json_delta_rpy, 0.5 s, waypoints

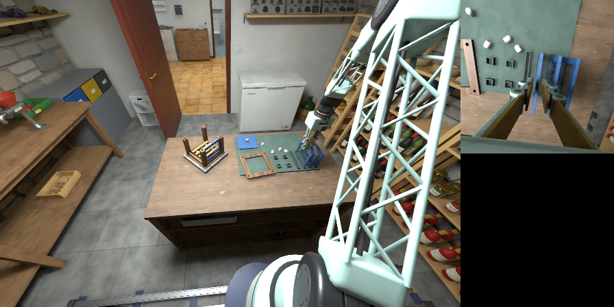R 758 -367 993, -1 0 -100, 1 -100 0, 21. Base. Head -5 47. Camera 60 203 1707, 68 -5 -73, -8 -100 0

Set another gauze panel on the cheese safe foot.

{"arm": {"position": {"x": -0.9, "y": 0.0, "z": -13.9}, "rotation": {"roll": -0.1, "pitch": -0.2, "yaw": 0.0}, "grip": 0.00}, "base": {"forward": 0.0, "left": 0.2, "turn_left": 0.0}, "head": {"pan": -0.1, "tilt": 0.0}}
